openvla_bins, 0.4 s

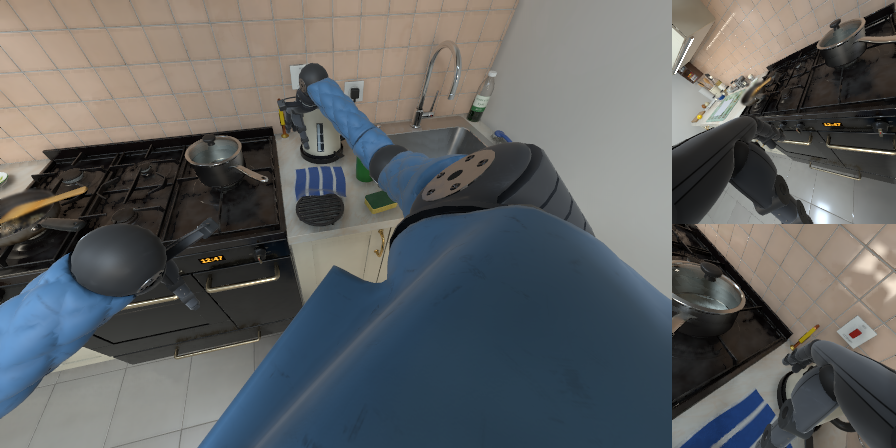R -120 -281 800, 0 65 76, -49 -66 57, 96, tips 17 -13 122, 29 106 123, 6 107 125, -18 107 121. L -293 109 443, 0 66 75, 84 41 -35, 96, tips 17 13 122, 29 -106 123, 6 -107 125, -18 -107 121. Camera 1513, 0 -65 -76

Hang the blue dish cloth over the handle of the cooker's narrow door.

128 146 148 128 128 128 255 128 128 128 128 128 128 128 128 128 128 128 128 128 145 148 128 128 128 255 128 128 128 128 128 128 128 128 128 128 128 128
